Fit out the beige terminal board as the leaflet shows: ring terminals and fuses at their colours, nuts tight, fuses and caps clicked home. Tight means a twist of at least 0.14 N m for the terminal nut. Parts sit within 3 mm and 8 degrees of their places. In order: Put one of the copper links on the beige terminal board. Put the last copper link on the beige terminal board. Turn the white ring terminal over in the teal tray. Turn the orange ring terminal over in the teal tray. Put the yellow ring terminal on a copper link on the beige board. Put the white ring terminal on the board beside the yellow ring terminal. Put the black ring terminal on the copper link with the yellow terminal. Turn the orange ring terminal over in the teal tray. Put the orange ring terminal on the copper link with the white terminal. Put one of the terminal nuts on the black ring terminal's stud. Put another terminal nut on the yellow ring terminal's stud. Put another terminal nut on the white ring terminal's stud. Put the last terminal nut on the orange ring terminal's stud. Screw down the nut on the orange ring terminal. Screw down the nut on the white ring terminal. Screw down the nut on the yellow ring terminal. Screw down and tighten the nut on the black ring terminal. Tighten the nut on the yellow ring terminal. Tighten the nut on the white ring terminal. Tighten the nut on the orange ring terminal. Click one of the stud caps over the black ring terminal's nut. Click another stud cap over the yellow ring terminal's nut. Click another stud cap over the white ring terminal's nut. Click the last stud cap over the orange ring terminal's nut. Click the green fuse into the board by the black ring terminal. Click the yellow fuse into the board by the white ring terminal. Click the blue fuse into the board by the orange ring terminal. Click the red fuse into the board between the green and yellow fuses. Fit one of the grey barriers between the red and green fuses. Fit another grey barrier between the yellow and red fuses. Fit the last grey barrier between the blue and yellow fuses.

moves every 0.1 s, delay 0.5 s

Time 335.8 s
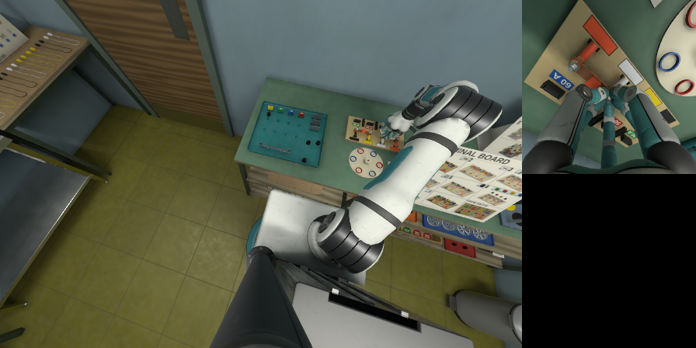C569 R664695374500600500413500549010t500487647i512496647m508510647r493510646l488496647e607579307

R499500499500552500500i496502498m497498498l504499499
R499500499500552500500
R500499499500553500500
R500499498500553500500
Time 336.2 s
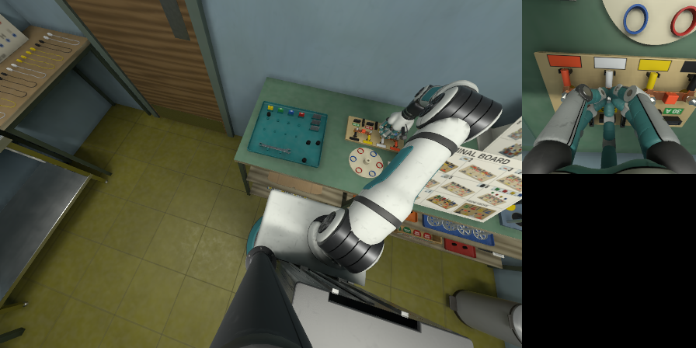C569 R664695374500600500473500596010t500487647i512496647m508510647r493510646l488496646e607579307

R499500498500552500500
R499500499500552500500r501498499
R500500499500553500500
R500500499500553500500
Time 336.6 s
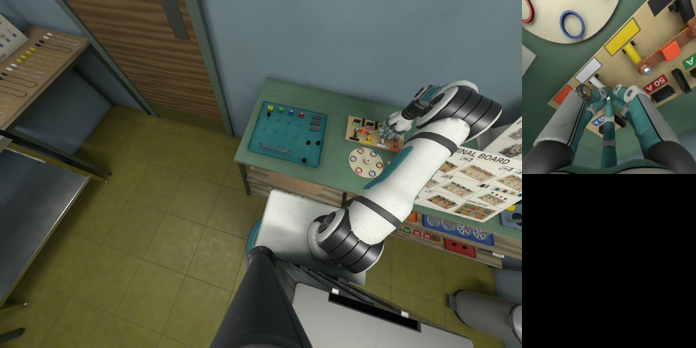C569 R664695374500600500549500587010t500487646i512496647m508510646r493510646l488496647e607579307

R499500499500552500500
R499500498501552500500
R499500498501553500500
R499500499500553500500
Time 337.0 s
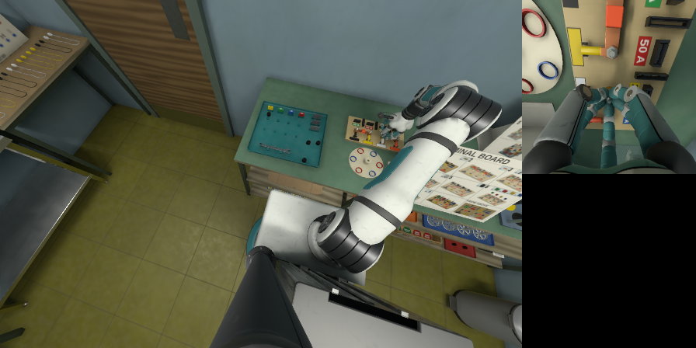C569 R664695374500600500596500528010t500487646i512496647m508510646r493510646l488496647e607579307

R500500499500552500500
R500500499500552500500
R499499498500553500500
R499499499500553500500
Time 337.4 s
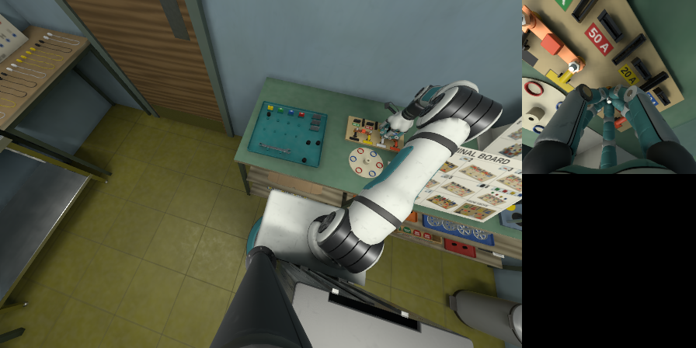C569 R664695374500600500588500452009t500487646i512496647m508510646r493510646l489496647e607579307

R499500499500552500500i495503497m499498499l502501498
R499500499500546500500
R499500499500527500500
hold
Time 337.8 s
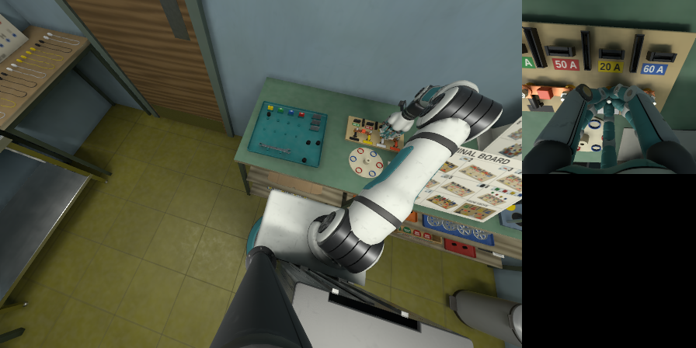C569 R664695374500600500528500404009t500487646i512496647m507510646r493510646l489496647e607579307

hold
R499496499l502500499
R499493499500496500500t500501500i498501499m499499500r501499500l501500500
R499494499500478500500t500499500i500499500m500501500r500501500l499500500
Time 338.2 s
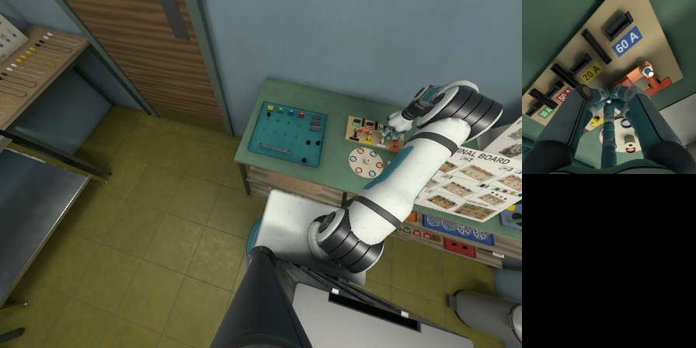C569 R664695374500600500459500409009t500487646i512496647m507510646r493510646l488496646e607579307

R500497499500459500500t500496500i505498500m502503500r498503500l496499500
R500498499500449500500t500495500i506498500m503504500r497504500l495499500
R500499499500447500500i505499500
R500499499500448500500
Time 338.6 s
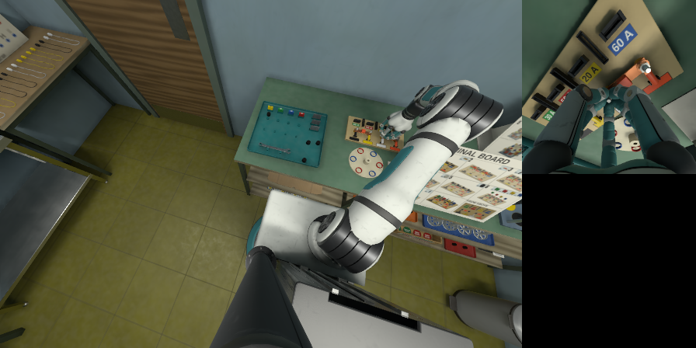C569 R664694374500600500457500410008t500488646i511496646m507510646r493510646l488496646e607579307

R500499499500448500500
R500498500500447500500m501501500r499501500
R499499500500447500500
R499499499500448500500
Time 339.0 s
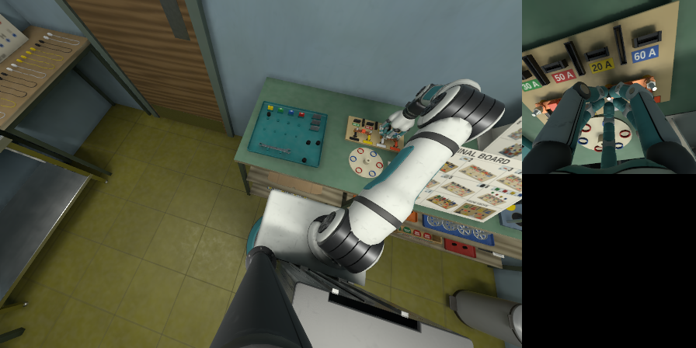C569 R664693374500600500516500401016t500483646i515495646m509512646r491512646l485495646e607578307

R499499499500448500500
R500499499500448501500
R500499499500447501500
R500499499500447500500
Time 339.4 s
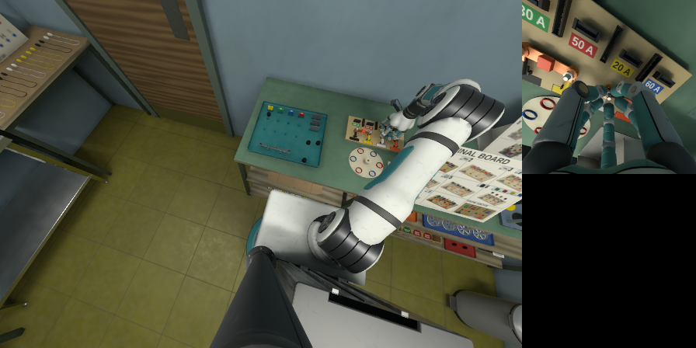C569 R664693374500600500581500442019t500482647i517494647m510514646r490514646l483495646e607578307

R499498499501448500500
R499499500500448500500
R500499499500447500500
R500499499500447500500
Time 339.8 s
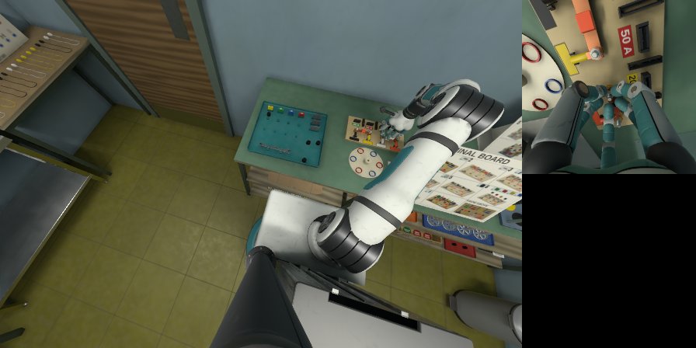C569 R664693374499600500599501515020t500482647i517494647m511514646r489514646l483495646e607578307

R500499499500448500500
R499499499500448500500
R499499500500447500500
R499499500500447500500
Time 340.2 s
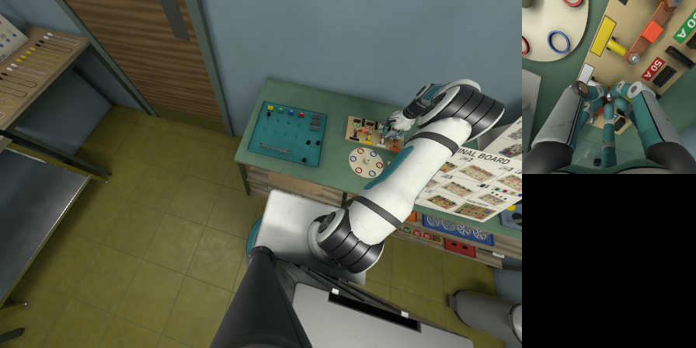C569 R664693374500600500559500581020t500482647i517494647m511514646r489514646l483495646e607578307

R499499499500448500500
R500499499500448500500
R500499499500448500500
R499499499500447500500
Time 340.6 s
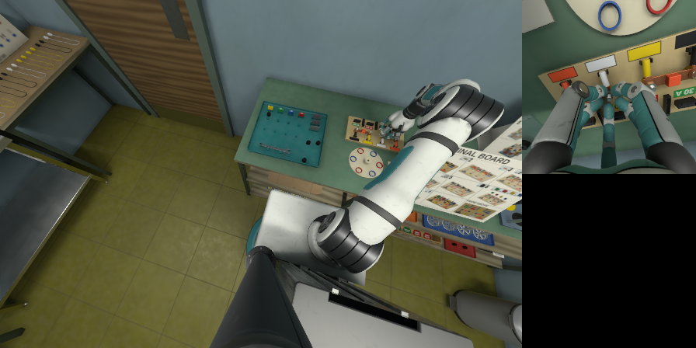C569 R664693374500600500485500599020t500482647i517494647m511514646r489514646l483495646e607578307

R499499499501447500500
R500499499501448500500
R500499499500448500500
R499499499500448500500
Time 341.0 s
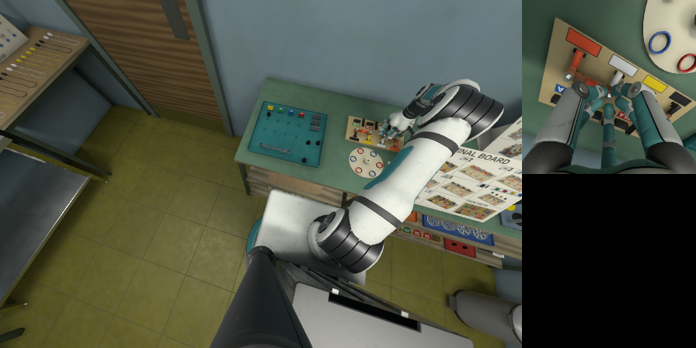C569 R664693374500600499419500559020t500482647i517494647m511514646r489514646l483495646e607578307

R499501499500461500500
R500505499500482500500
R500505499
R499502499
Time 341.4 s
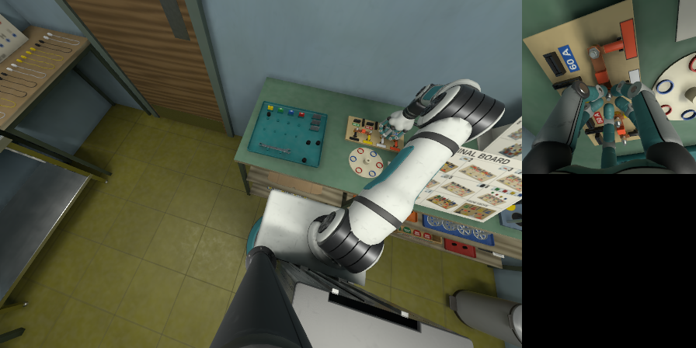C569 R664693374500600500401500485020t500482647i517494647m511514646r489514646l483495646e607578307

hold
hold
hold
Rt500504500i497501500m498498500r502498500l503501500
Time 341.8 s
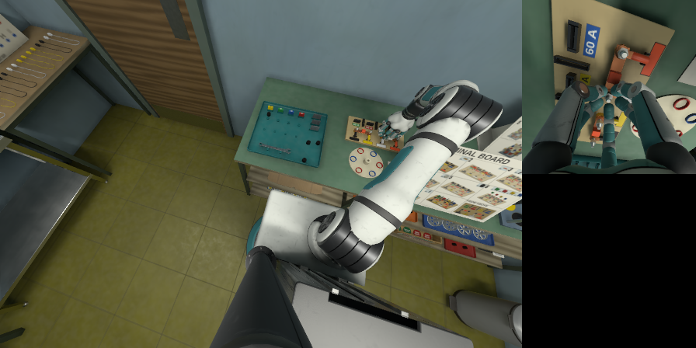C569 R664695374500600500418500443020t500482647i517495647m511514646r489514646l483495646e607579307

Rt500505500i496501500m497497500r503497500l504501500
Rt500505500i495501500m497497500r503497500l504501500
Ri495501500m497496500r503496500l505501500
Rt500500499i495501500m498496500r503496500l505501500
Ri500500499m497496500r503496500l500500499
Rt500503499i497501498m499498499r501498499l504501498
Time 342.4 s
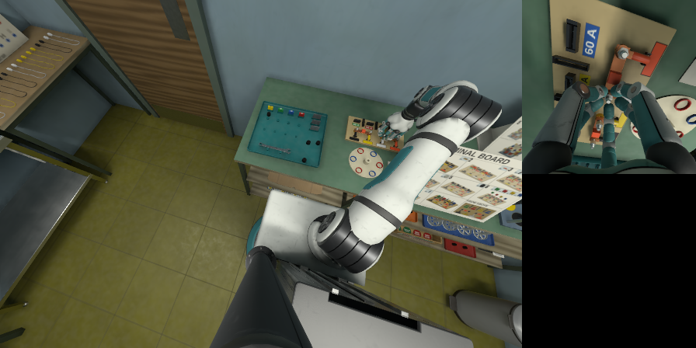C569 R664695374500600500417500444017t500484647i516495647m510514646r490514646l484495647e607579307

Rt500504499i496502497m498498498r501498498
R500500499500513500500l505502498
R500500499500534500500r502498498
R500500499500548500500l504501498
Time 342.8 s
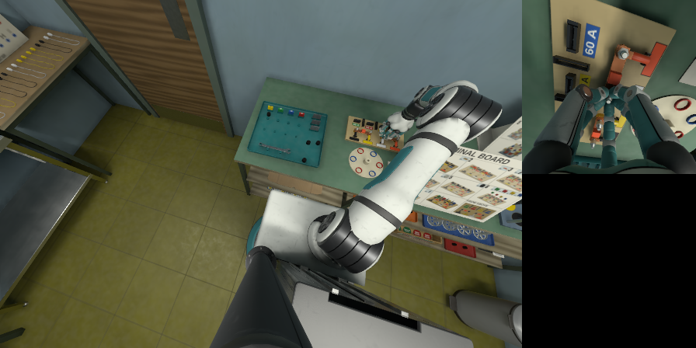C569 R664695374500600500417500444011t500486647i512496648m507510647r493510647l487496648e607579307

R499500499500552500500r502497498
R499500499500553500500
R499500499500553500500
R500500499500553500500
R500499499500552500500
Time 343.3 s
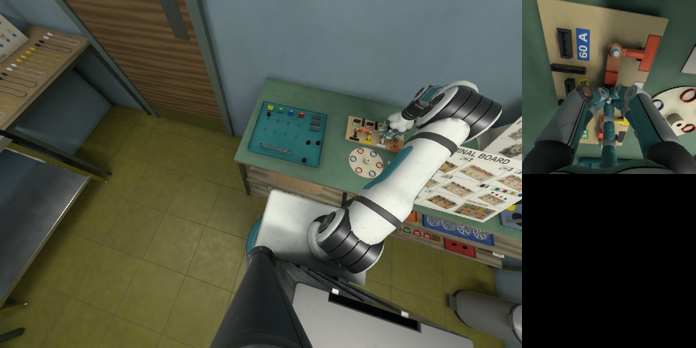C569 R664695374500600500407500464010t500487647i512496647m507510647r493511647l487496647e607579307

R499499499500552500500
R499500499500553500500
R499500499500553500500i497501499m497497498l504500498
R500500499500552500500
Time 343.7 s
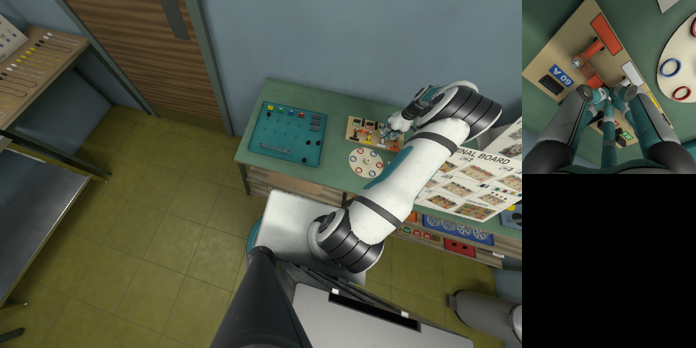C569 R664695374500600500409500541010t500487647i512496647m507510647r493511647l487496647e607579307

R500500499500552500500
R499500498500553500500
R499500498500553500500
R499500499500552501500
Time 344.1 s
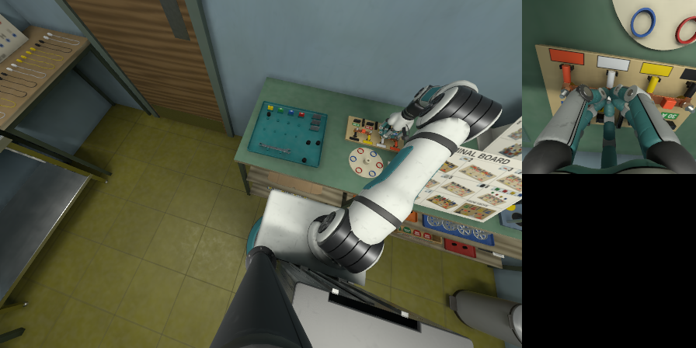C569 R664695374500600500464500593010t500488647i512496646m507511647r493511647l487496647e607579307

R500500499500552501500
R500499498500553500500
R499499498500553500500
R499500499500552500500
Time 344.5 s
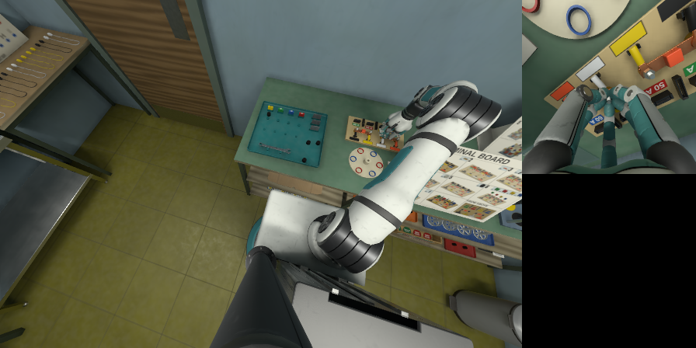C569 R664695374500600500540500592010t500488647i512496647m507511647r493511647l488496647e607579307

R500500499500552500500l503501498
R499500499500553500500
R499500498500553500500l503501499
R499500498500552500500
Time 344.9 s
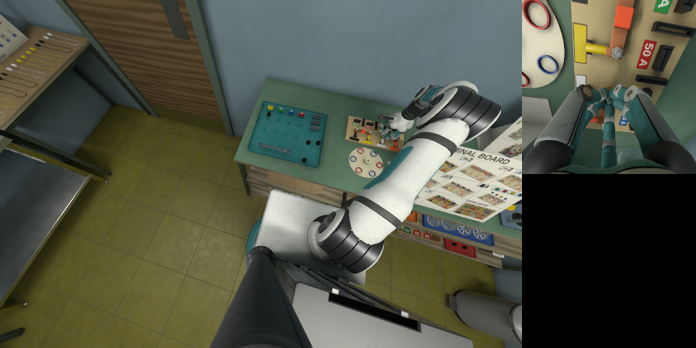C569 R664695374500600500593500537010t500488647i512496647m507511647r493511647l488496647e607580307

R499500499500552500500r501497499
R499500499500553500500
R499500499500553500500
R499500499500553500500
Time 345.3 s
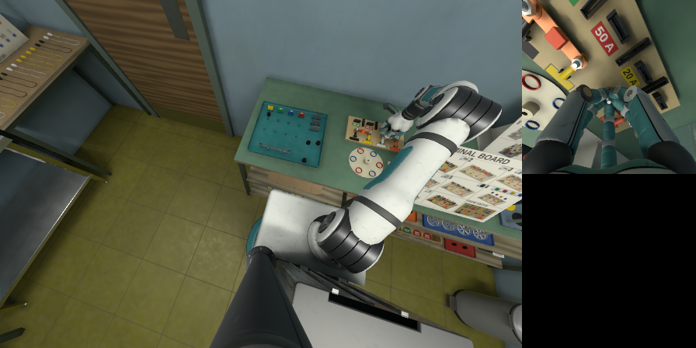C569 R664695374500600500592500460009t500488646i512496647m507511647r493511646l489496646e607579307

R499500499500552500500
R499500499500546500500
R499500499500527500500
hold
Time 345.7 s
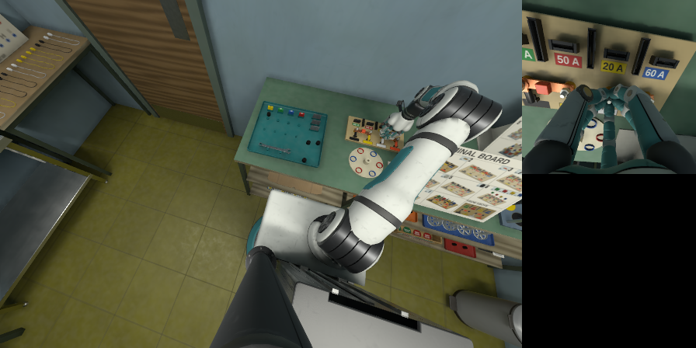C569 R664695374500600500537500407009t500488646i512496647m508510647r493510646l489496647e607579307

hold
R499496499m498498498r500498499l503501498
R499493499500496500500t500501499i499501499m499499499r500499499l501500499
R500494499500478500500t500499500i501500500m500501500r500501500l499500500
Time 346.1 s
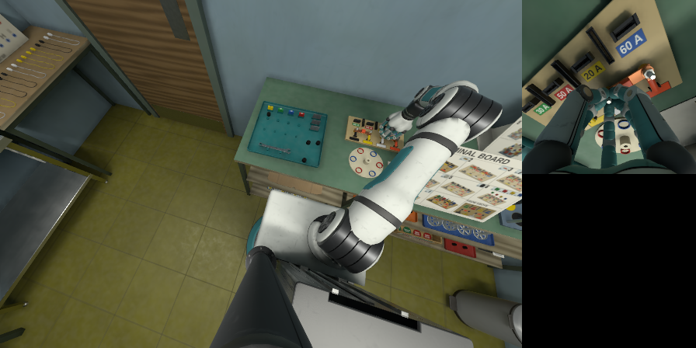C569 R664695374500600500464500407009t500488647i512496647m507510647r493510646l489496647e607579307

R500497499500458500500t500496500i504499500m502503500r498503500l496499500
R500499499500448500500t500494500i506498500m504505500r497505500l495498500
R499499499500447500500r497504500
R499498499500447500500i503499500
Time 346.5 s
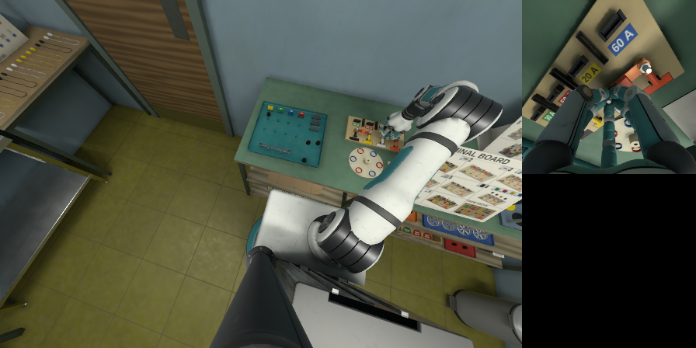C569 R664694374500600500457500410008t500488646i511496647m507510646r493510646l489496646e607578307

R500498499501447500500
R500499500501447500500l499500500
R500499499500447500500
R499499499500447500500
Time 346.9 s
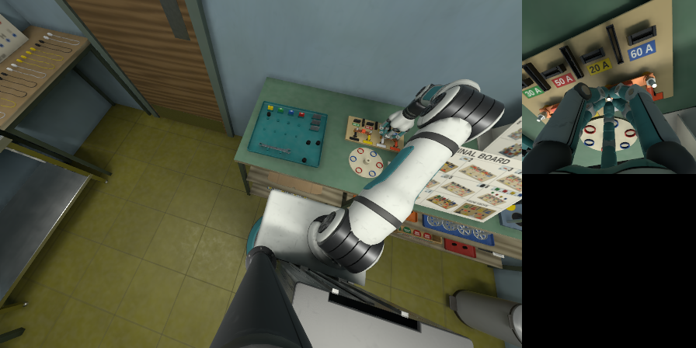C569 R664693374500600500507500400014t500484646i514495646m508512646r491512646l486495646e607578307

R499499499500447500500
R500499499500447500500
R500499500500447500500
R500499499500448500500
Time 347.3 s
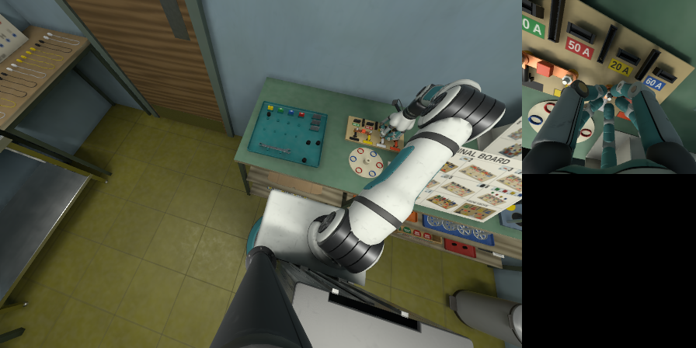C569 R664693374500600501576501435021t500482646i517494647m511515646r489515646l483494646e607578307

R499499499500448500500
R499499499500447500500
R499499500500447500500
R500499500500447500500
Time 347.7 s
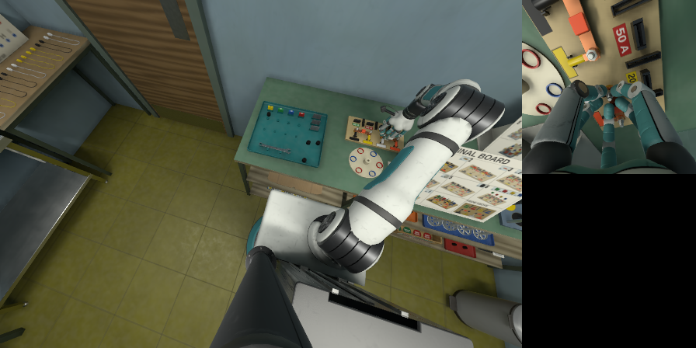C569 R664693374500600500600500508021t500482646i517494647m511515646r489515646l483494646e607578307

R500499499500447500500
R500499499500447500500
R499499499500447500500
R499499499500447500500
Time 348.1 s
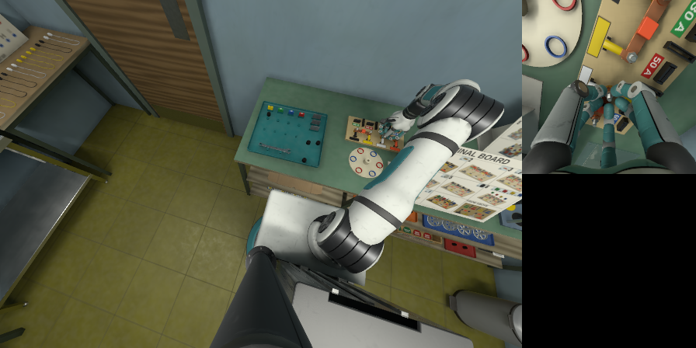C569 R664693374500600500565500576021t500482646i517494647m511515646r489515646l483494646e607578307

R499499499500447500500
R500499499500447500500
R500499499500447500500
R500499499501447500500
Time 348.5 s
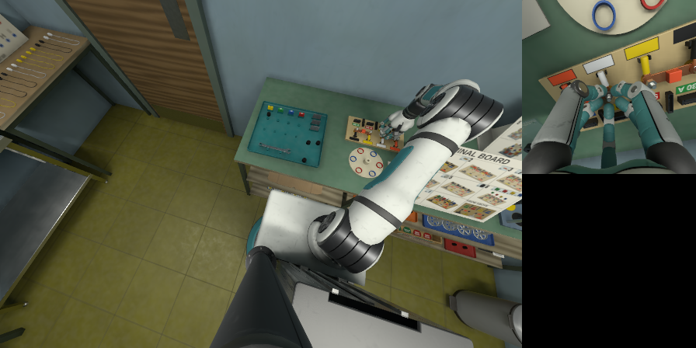C569 R664693374500600500491500600021t500482646i517494647m511515646r489515646l483494646e607579307

R499499499501447500500
R499498499500448500500
R499501499500463500500
R499506500500484500500
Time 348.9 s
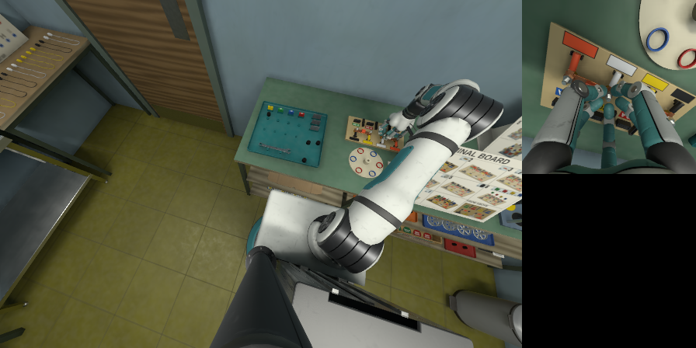C569 R664693374500600499423500564021t500482646i517494647m511515646r489515646l483494646e607579307

R500506499
hold
hold
R499499499
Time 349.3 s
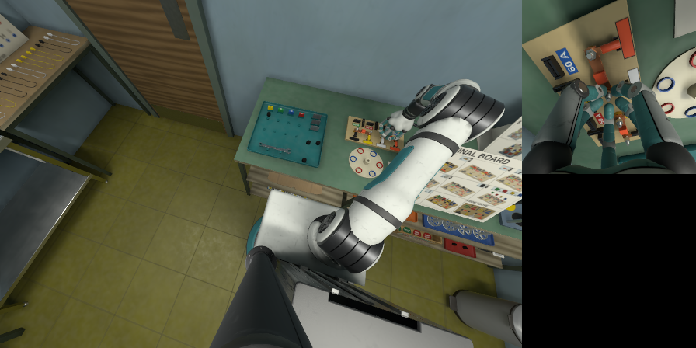C569 R664693374500600500400500491021t500482646i517494647m511515646r489515646l483494646e607578307

hold
Rt500504500i496501500m498497500r502497500l504501500
Rr503496500
Rt500505500i495502500m497497500l505502500
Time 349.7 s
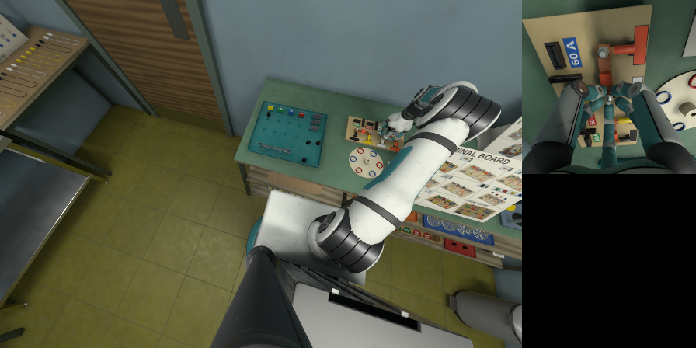C569 R664695374500600500403500477021t500482646i517494647m511515646r489515646l483494646e607580307

Rt500505500i495502500m497496500r503496500l505502500
Ri495502500m500500501r503496500l500501500
Rt500501499i498500499m499499499r501499499l502501499
Rt500502498i496501497m497496497r502497497l505502497
hold
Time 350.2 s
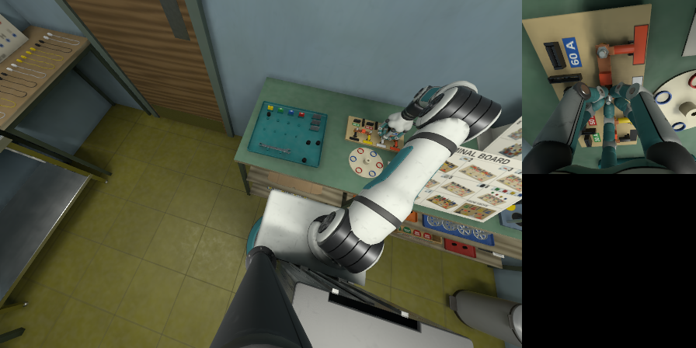C569 R664695374500600500403500477015t500485646i514495647m509513646r491512647l486495647e607580307

R499499499500516500500m498497498r502497498l505501498
R499499499500537500500l504501498
R500499499500549500500
R500499499500552500500
R499499499500553500500
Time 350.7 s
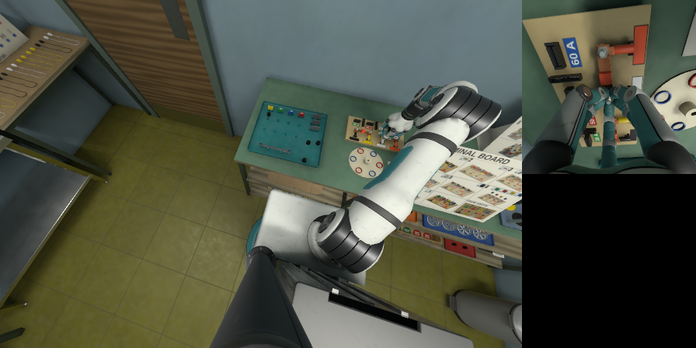C569 R664695374500600500403500477012t500487647i512496647m509512647r492511647l487496647e607580307

R499499499500553500500
R499500499500553500500
R500500499500553500500
R500500499500553500500i498502499r500497499
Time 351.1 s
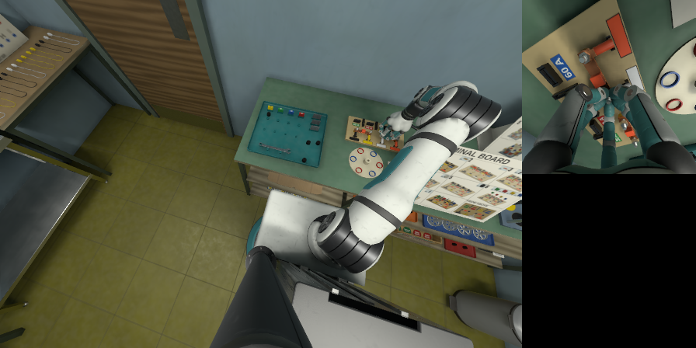C569 R664695374500600500402500522010t500487646i512496647m508511646r493511646l487496647e607580307

R499499499500553500500
R499499499500553500500
R500500499500553500500
R500500499500553500500
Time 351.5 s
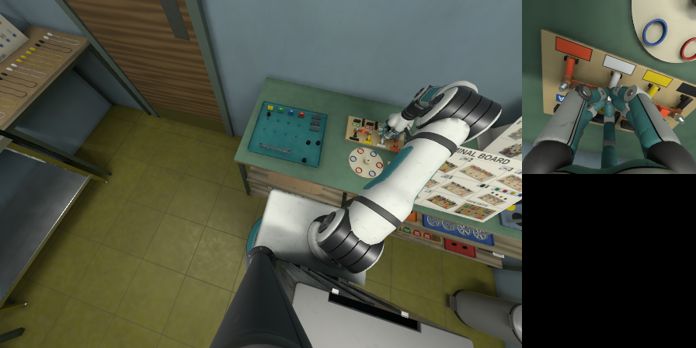C569 R664695374500600500447500585010t500487646i512496646m508511646r493511646l487496647e607580307

R500500499500553500500
R500500499500553500500
R500500499500553500500
R500500499500553500500t500501500m498498499r501498499l503499499
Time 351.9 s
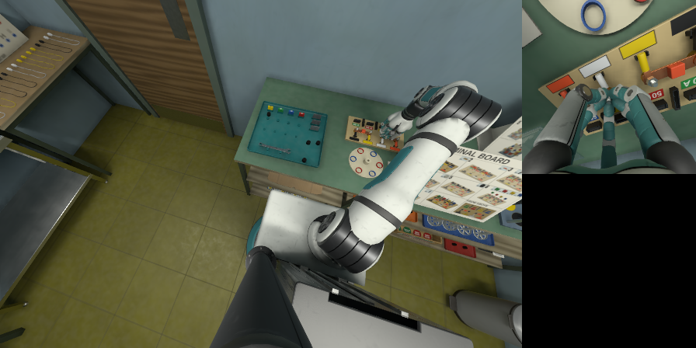C569 R664695374500600500522500597010t500488646i512496646m508510646r492510646l488496647e607579307

R500500499500553500500
R500500499500553500500
R499500499500553500500
R499500499500553500500
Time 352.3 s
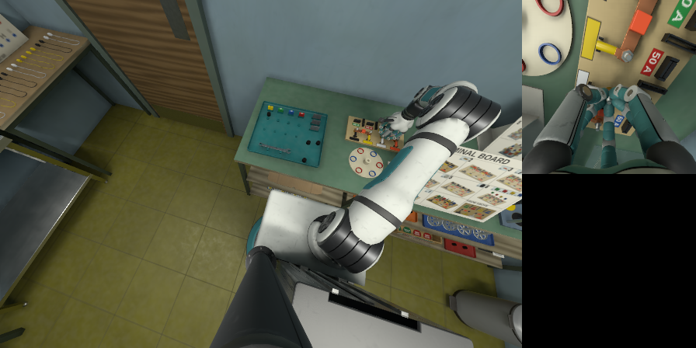C569 R664695374500600500585500553010t500488646i512496647m508510646r492510646l488496646e607580307

R499500499500553500500i497501498m499499499r501498499l503501498
R500500498500553500500
R500500498500553499500
R500500499500553499500i498502499m499500500l502501499
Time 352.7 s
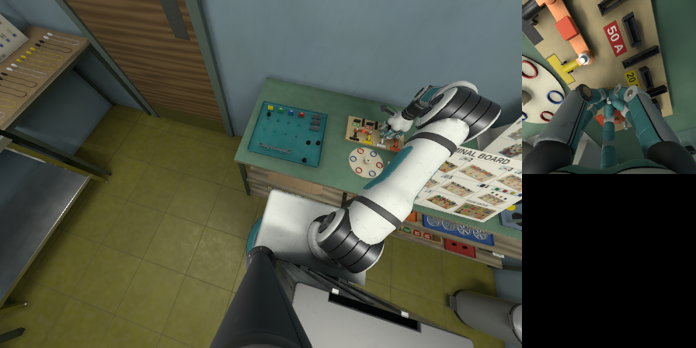C569 R664695374500600500597500477009t500488646i512496647m508510645r493510646l488496646e607580307

R499500499500553500500l502500499
R499500499500553500500i498502499
R500500498500543500500l502501499
R500500498500522500500
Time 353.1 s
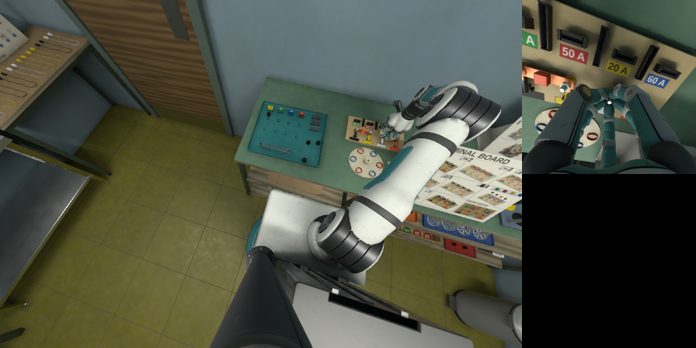C569 R664695374499600500552500414009t500488646i511495646m508510645r493510646l489496646e607580307

hold
R499500499500501500500
hold
hold
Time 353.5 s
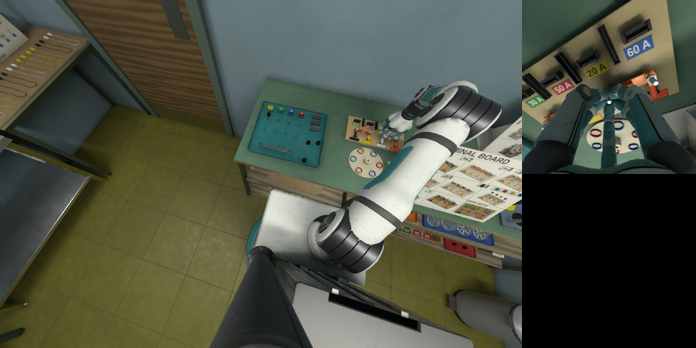C569 R664695374500600500476500403009t500487646i512495646m508510645r493510646l489496646e607579307

Ri499501500r501499500l501500500
Rt500501500i499500500m500499500r500499500l501500500
Rt500499500i501500500m500501500r500501500l499500500
Rm501501500r499501500
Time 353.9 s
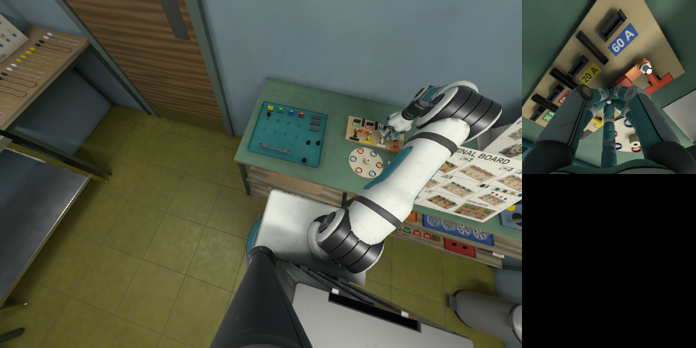C569 R664695374500600500456500410009t500487646i512496646m507510646r493510646l489496646e607579307

Rt500498500i501500500l498500500
Rt500498500i502500500m501502500r499501500l498499500
Rt500496500i504499500m502503500r498502500l496499500
Rt500496500m501502500
R500499499l498499500
Rt500499500i503499500r499501500
hold
Rt500501500
Ri503499501
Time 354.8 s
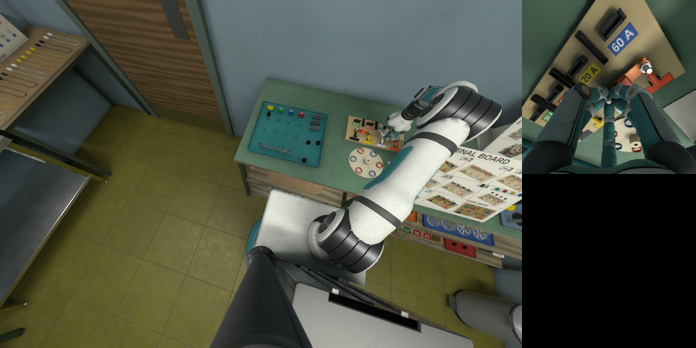C569 R664695374500600500457500410014t500484647i514496646m509512646r492512646l486496646e607579307

Ri503498502
hold
Ri503498502
R500498499500499500500i504498502
R499490499500495500500
R499481500500490500500
R497483500500475500500i500501500
R495492500500460500500r500501500l499500500
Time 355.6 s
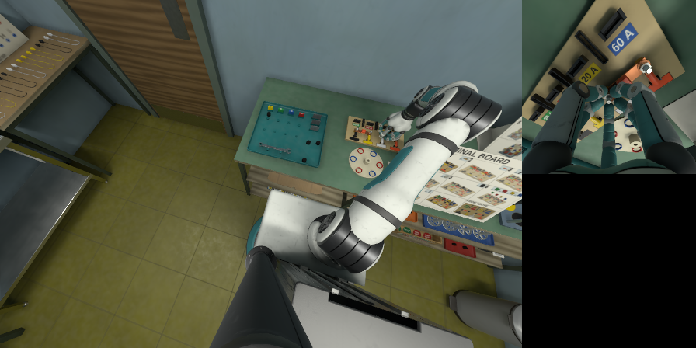C569 R664695374500600500457500410017t500483647i516495646m509513646r490513646l484495646e607579307

R494498501500452500500i498501499m501501501r499501500
R495498502501450500500
R495498501500450500500
R495498500500451500500t500499500
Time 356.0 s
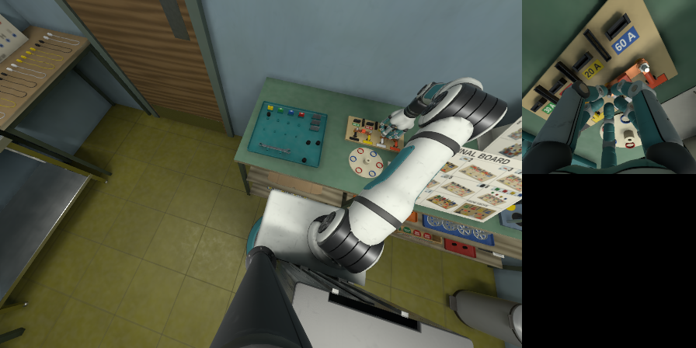C569 R663690374500600500468500405017t500483647i519493647m509513646r490513646l484495646e606577306

R494498500500451500500
R495498500500450500500
R495498501500450500500m500501500
R495499501500450501500
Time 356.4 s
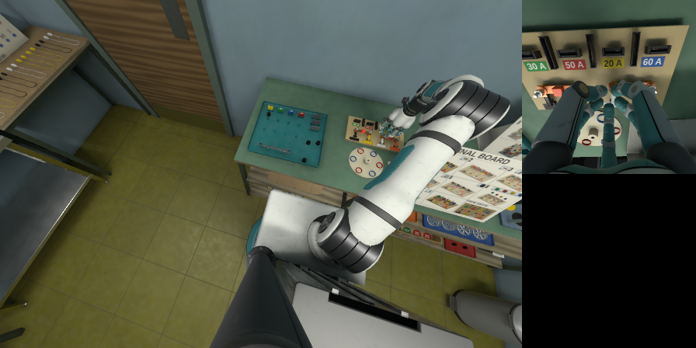C569 R661689374500600500537500407019t500483647i517494646m510514646r490514646l483495646e605575306

R494498501500451500500
R494498501500451500500
R495498501500450500500
R495499500500450500500
